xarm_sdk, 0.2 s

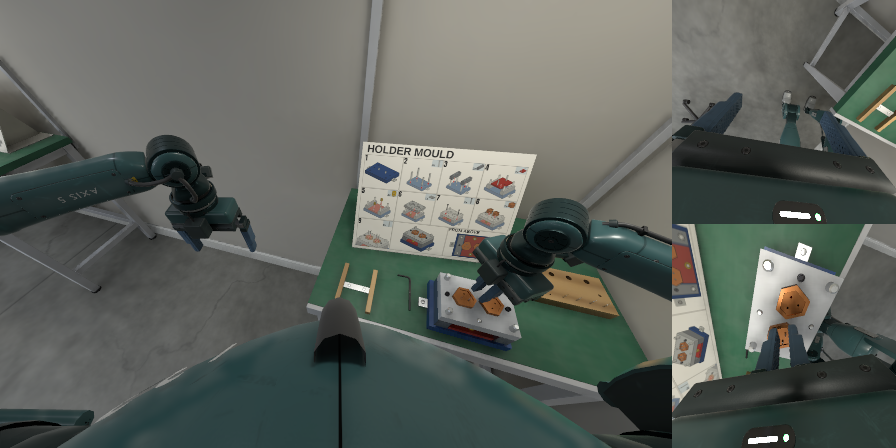R 320 -301 114, 0 0 -100, -97 -25 0, 14. L 400 248 161, 0 0 -100, 0 -100 0, 110. Base. Camera 108 1 555, 67 1 -74, 1 -100 0
right.set_servo_cartesian([320.3, -301.3, 113.7, -179.8, -0.1, -75.6])
right.set_gripper_position(107)
left.set_servo_cartesian([400.1, 247.7, 160.6, 180.0, 0.0, 0.0])
left.set_gripper_position(850)
base.move(0.0, 0.0, 0.0)

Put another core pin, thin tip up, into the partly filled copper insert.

right.set_servo_cartesian([325.5, -344.1, 116.5, -179.9, -0.1, -75.7])
left.set_servo_cartesian([399.9, 247.5, 160.8, 180.0, 0.0, 0.0])
base.move(0.0, 0.1, 0.0)
